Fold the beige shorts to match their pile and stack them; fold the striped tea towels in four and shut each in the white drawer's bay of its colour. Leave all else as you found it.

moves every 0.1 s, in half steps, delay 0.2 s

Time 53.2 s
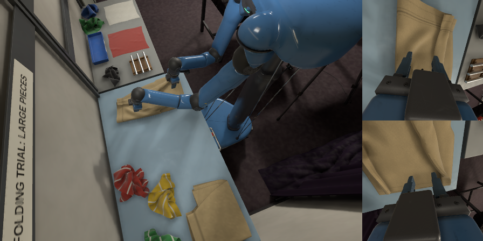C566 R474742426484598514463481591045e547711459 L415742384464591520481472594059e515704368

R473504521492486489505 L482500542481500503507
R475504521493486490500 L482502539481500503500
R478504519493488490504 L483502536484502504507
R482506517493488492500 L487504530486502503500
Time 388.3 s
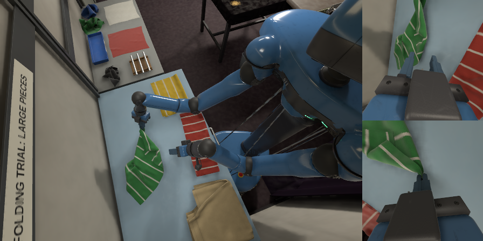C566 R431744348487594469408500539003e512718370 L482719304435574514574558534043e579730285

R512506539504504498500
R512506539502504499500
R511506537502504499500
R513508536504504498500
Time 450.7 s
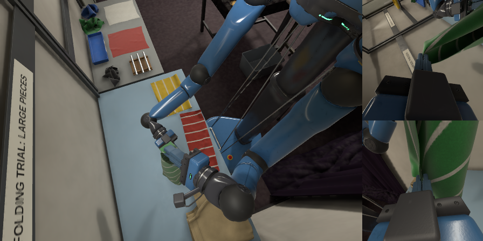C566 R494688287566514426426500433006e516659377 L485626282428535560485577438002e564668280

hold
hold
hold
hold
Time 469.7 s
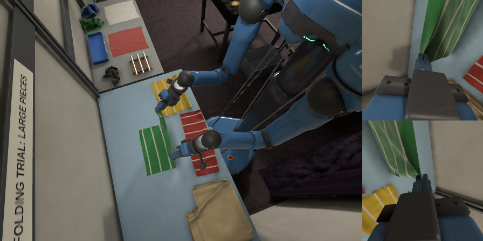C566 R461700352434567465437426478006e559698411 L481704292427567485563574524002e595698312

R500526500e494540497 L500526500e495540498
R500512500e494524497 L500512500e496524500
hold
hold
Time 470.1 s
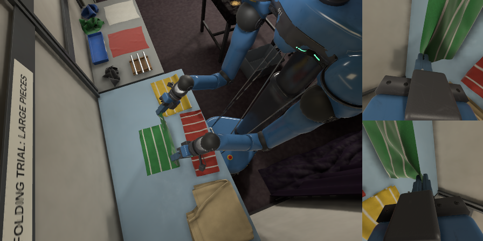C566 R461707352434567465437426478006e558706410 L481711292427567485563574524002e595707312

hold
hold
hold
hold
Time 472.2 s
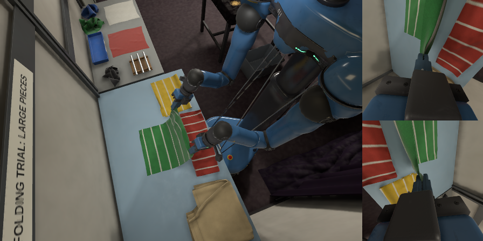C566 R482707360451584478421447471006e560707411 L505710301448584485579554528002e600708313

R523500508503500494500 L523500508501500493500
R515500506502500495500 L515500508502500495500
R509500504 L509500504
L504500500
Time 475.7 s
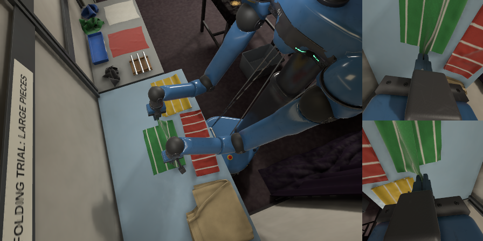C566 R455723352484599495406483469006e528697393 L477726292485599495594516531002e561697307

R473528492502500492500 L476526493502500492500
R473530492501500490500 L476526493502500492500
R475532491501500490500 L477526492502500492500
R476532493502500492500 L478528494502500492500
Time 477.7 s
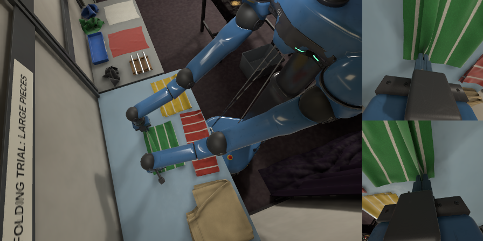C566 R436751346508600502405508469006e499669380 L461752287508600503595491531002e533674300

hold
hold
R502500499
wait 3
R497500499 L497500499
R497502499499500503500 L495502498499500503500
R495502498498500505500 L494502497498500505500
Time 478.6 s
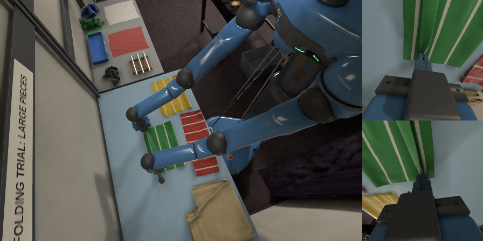C566 R436752346508600502405508469006e499669380 L461752287508600503595491531002e533674300

R497504499498500505500 L494502497497500506500
R496502497497500506500 L492504498497500506500
R495504498498500508500 L489504497498500508500
R495504498498500508500 L491502496498500508500
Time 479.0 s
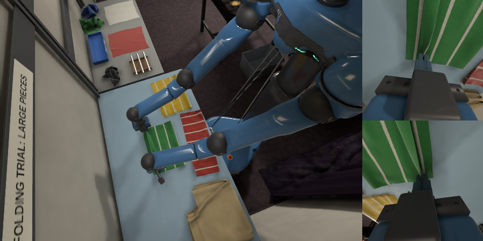C566 R435752346505600502405505469006e500671381 L460752286505600501595495531002e533675300

R497504499498500505500 L491502496498500508500
R497502499498500505500 L494504497498500505500
R497502499 L496502497497500504500
R498502501499500503500 L497500499
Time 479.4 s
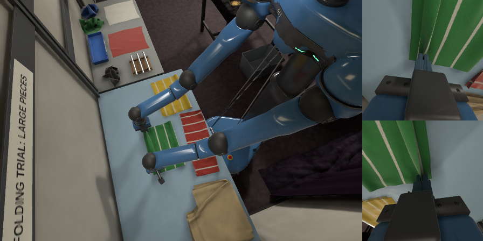C566 R434753345499600500405499469006e503674382 L457753285499600500595501531002e535677300

hold
R500500500
hold
hold
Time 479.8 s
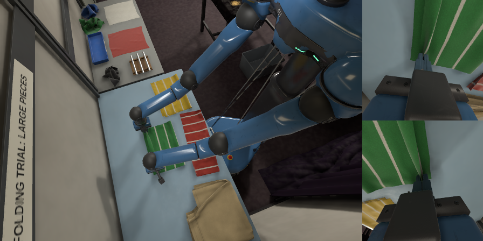C566 R434754346497600499405497469006e504676383 L457753285497600498595503531002e535677301

R502498499
Re504516503 Le504518500
R500498500e506530503 Le507532501
Re506538503 L500498500e507538501
Re504538503 Le506540499
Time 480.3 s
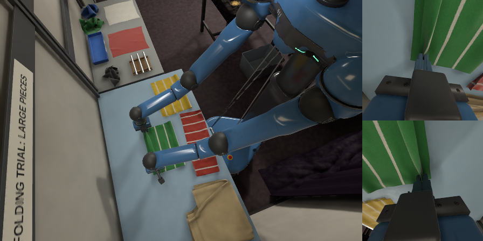C566 R434753345497600499405497469006e504677383 L457753285497600498595503531002e535678301

Re504540503 Le504542500
Re503540501 Le504540500
Re501538502 Le502538499
Re500534500 L502500499e502534499
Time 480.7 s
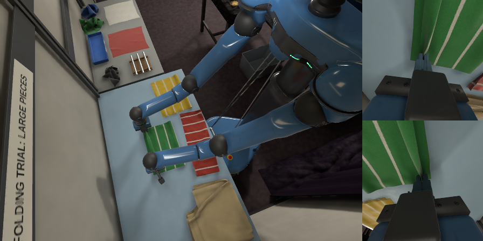C566 R434753345497600499405497469006e506686383 L457753285497600498595503531002e537687301

Re500528500 Le500528500
R500502500e500522500 L500502500e499522498
Re500514500 Le499514498
hold
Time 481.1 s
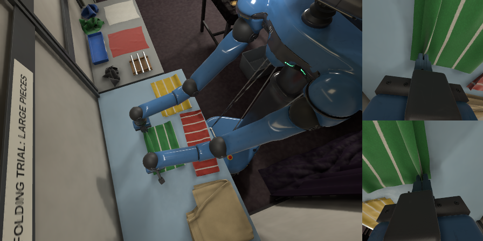C566 R434753345497600499405497469006e506694384 L457753285497600498595503531002e537695301

hold
hold
hold
L497500499
R501500502 L495500498
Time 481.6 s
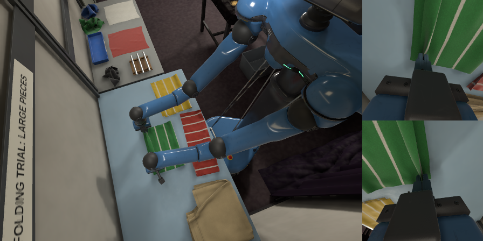C566 R434754345497600499405497469006e506696383 L457753285497600498595503531002e537696301

R501500502499498503500 L494502497502500499500
L494502497
R502502499499500503500 L492500498
R500502500 L492498498502500499500
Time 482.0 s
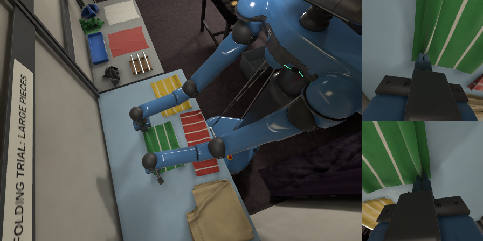C566 R434754345496600499405496468006e507696384 L456754285498600499595502531002e536695301

R500502500499500503500 L492502498
L493504499
R500500500 L495502498
R500500500 L497502499
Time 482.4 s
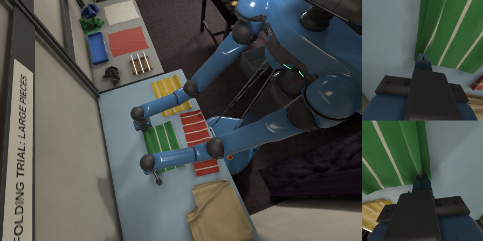C566 R434754345495600498405494468006e508697384 L454754284499600500595501531002e533692300

R500500500499500503500 L500502500499500498500
L500502500
R500502500500500500500
hold
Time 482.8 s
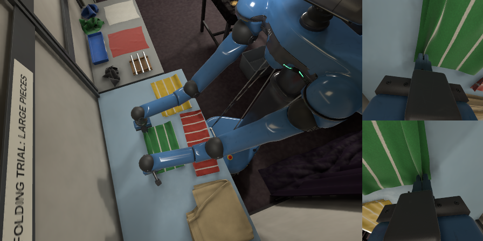C566 R434754345493600498405493468006e508698384 L453754284499600500595501531002e532691300

R500500500
hold
L500504500
R500502500499500503510 L500506500502500499500
R500502500498500505506 L500508500
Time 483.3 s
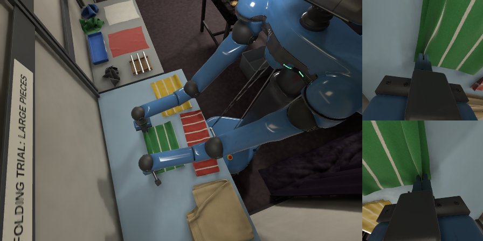C566 R434754345493600498405493468006e508698384 L453755284499600500595501531002e532690300

R500500500498500505514 L500510500500500500510
R498498501498500505500 L500508500500500500507
R497500499497500504510 L500508500500500500512
R495500498498500505500
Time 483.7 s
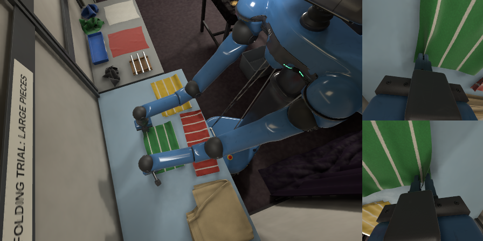C566 R434754345490599497406490468016e510700385 L453755284500600501595500531002e531690299

R494498497498500508500 L497502499500500500508
R494498497498500508500 L496502497
R491500496498500508500 L496502497500500500506
R488500495497500506500 L495502498
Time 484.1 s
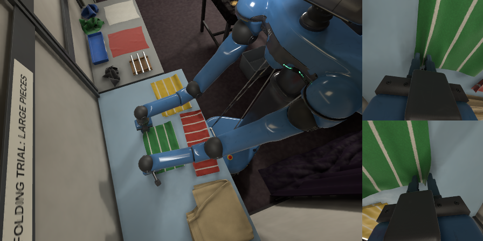C566 R433754345485599495406484469026e512702386 L453756284500600501595500531020e531689299

R487500493498500505500 L492502498500500500506
R486500491499500503500 L492502498
R488500491 L494502497
R485498490 L494502497
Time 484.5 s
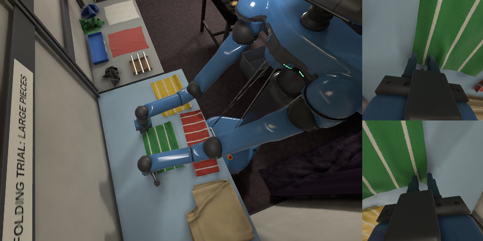C566 R430754344481598493407480469026e512702386 L452756283500600501595500531032e529687299

R483498486 L494502497
R482500484 L495502498
R481500485 L495500498
R482500487 L497496499
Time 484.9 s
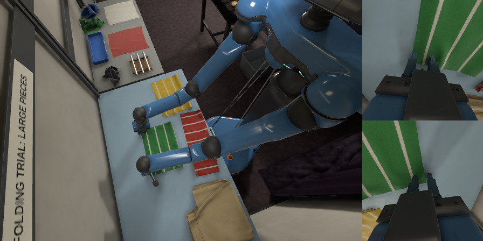C566 R427754341481598493407479469026e508697383 L450756283500600501595500531032e527684298

R482498487 L500490500
R483494489 L500482500
R488486491 L503474501
R494476494 L505472502
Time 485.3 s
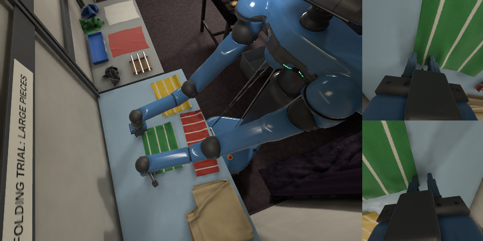C566 R423754338481598493407480469026e503691381 L450754283500600501595500531032e527684298

R498470496 L504474503
R500478500 L501484502
hold
L500500500
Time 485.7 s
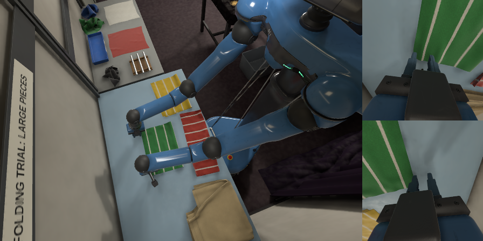C566 R421749337481598493407479469026e503690380 L450749283500600501595500531032e529686299

hold
hold
B495497500
B486492500
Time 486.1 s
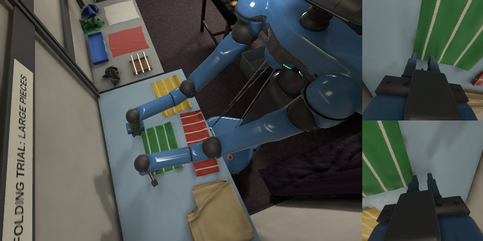C566 R421749337481598493407479469026e503690380 L450749283500600501595500531032e529686299

L504496503 B477487500
B468482500
B460477500
B455474501
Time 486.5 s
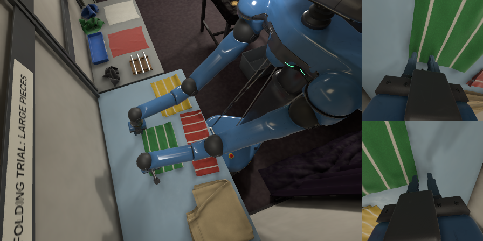C566 R425750341481598493407480469026e507690385 L454750287500600501595499531032e533686303

B451471501
B448470500
B446469500
B447469500
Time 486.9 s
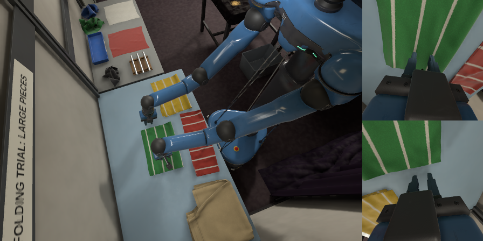C566 R440749359481598493407479469026e521690402 L469749305500600501595500531032e548686321

B449471500
B453473500
B458476500
B466480501
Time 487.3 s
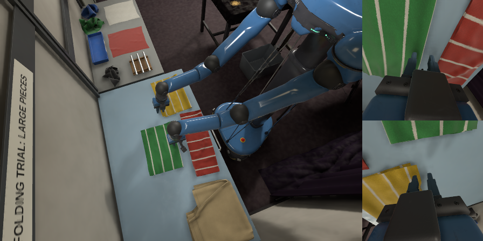C566 R458749380481598493407479469026e539690423 L487748326500600500595500531032e565686341

B474485501
B483490500
B492496499
hold
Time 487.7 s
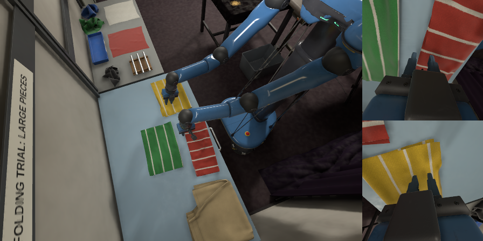C566 R470748394480598493407479469026e551690437 L499748340500600500595500532032e577686355

hold
hold
hold
hold
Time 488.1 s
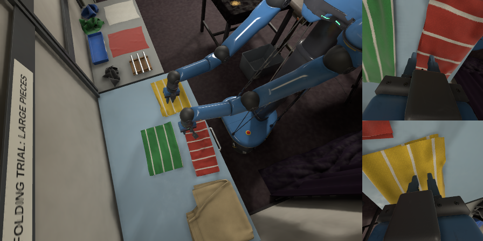C566 R471749395481598493407480469026e552690438 L500749341500600501595500531032e578686357

hold
hold
hold
L509498500499500503500
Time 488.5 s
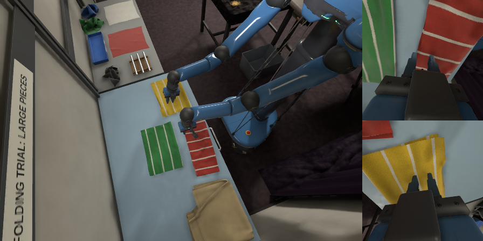C566 R471749395481598493407479469026e552690438 L500749341500600500595500531032e578686357

L522494499498500505500
L540492499498500508500
L554490498495500512500
L565490499494498515500
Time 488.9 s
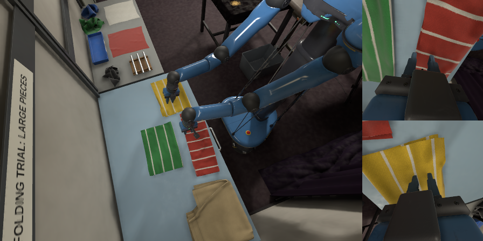C566 R471749395481598493407480469026e552690438 L502748341498600500595502531032e582691357

L572492498493498517500
L574494498493500517500
L576496498493500517500
L579498498493498517500
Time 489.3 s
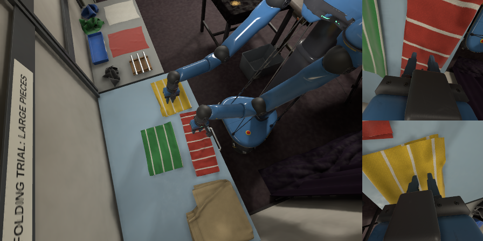C566 R471749395481598493407479469026e552690438 L515746341486599495594514532032e599708360

L580502500493498517500
L581506499494498519500
L581508499494498519500
L572510499493498517500
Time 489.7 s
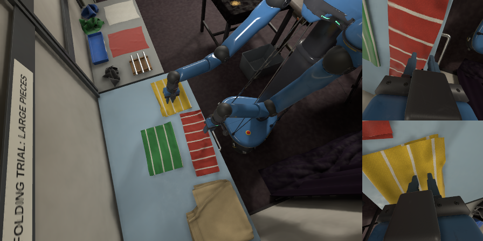C566 R471749395481598493407479469026e552690438 L533745341473596490590529531032e621719364

L562514501494500515500
L547526499496500514500
L535540497497500511500
L523550497498500508500
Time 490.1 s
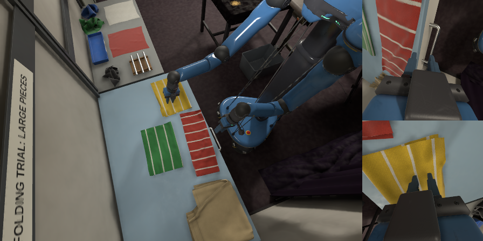C566 R471749395481598493407479469026e552690438 L550748341459590485585544530032e648725371

L515554499498500505500
L509546500497500504500
L504530500
hold
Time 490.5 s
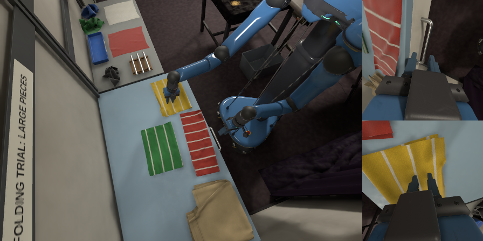C566 R471749395481598493407479469026e552690438 L555758341454587484582549530032e656725373

L500502500
hold
hold
hold
hold
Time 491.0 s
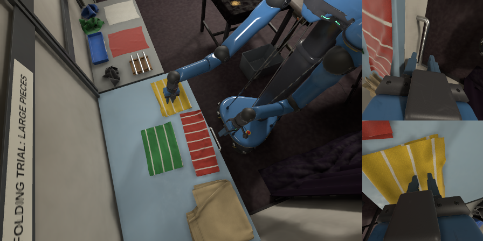C566 R471749395481598493407479469026e552690438 L555762341453587483582549529032e658725374

hold
L498500501
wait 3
L496510500501500502500
L490522499
L486532496
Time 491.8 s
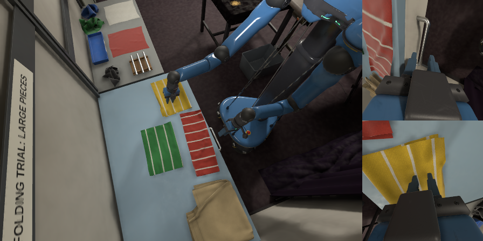C566 R471749395481598493407479469026e552690438 L555762341453587483582549529032e657725374

L482538496
L479540495
L481538494
L481534494
